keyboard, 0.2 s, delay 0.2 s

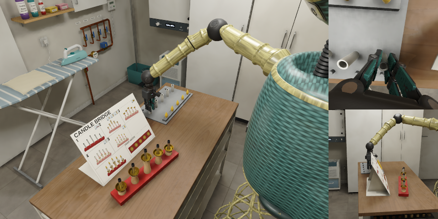R -107 889 1217, 0 100 1, -69 1 -72, 17. Base. Camera 947, -1 60 80, 100 1 0

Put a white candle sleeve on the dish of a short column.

> d1 r25 s3 x17
